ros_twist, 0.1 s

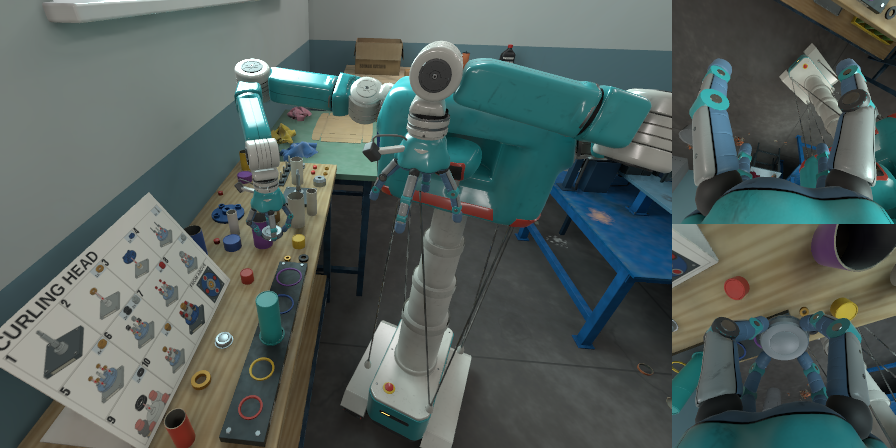R 348 -397 128, 0 1 -100, -71 70 0, 49, tips 0 -31 123, 31 0 123, 0 32 123, -31 0 123. L 418 -22 356, 0 0 -100, 0 -100 0, 126, tips 0 73 123, 73 0 123, 0 -73 123, -73 0 123. Base. Camera 930 87 663, -73 -37 -57, -46 89 2

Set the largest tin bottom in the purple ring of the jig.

right_twist: {linear: {x: 0.074, y: 0.189, z: -0.080}, angular: {x: -0.05, y: -0.05, z: 0.46}}
right_gripper: {position: 0.035}
right_thumb: {thumb_x: 0.000, thumb_y: 0.000, thumb_z: 0.000}
right_index: {index_x: 0.000, index_y: 0.000, index_z: 0.000}
right_middle: {middle_x: 0.000, middle_y: 0.000, middle_z: 0.000}
right_ring: {ring_x: 0.000, ring_y: 0.000, ring_z: 0.000}
left_twist: {linear: {x: 0.000, y: 0.000, z: 0.000}, angular: {x: 0.00, y: 0.00, z: 0.00}}
left_gripper: {position: 0.126}
left_thumb: {thumb_x: 0.000, thumb_y: 0.000, thumb_z: 0.000}
left_index: {index_x: 0.000, index_y: 0.000, index_z: 0.000}
left_middle: {middle_x: 0.000, middle_y: 0.000, middle_z: 0.000}
left_ring: {ring_x: 0.000, ring_y: 0.000, ring_z: 0.000}
cmd_vel: {linear: {x: 0.000, y: 0.000}, angular: {z: 0.00}}
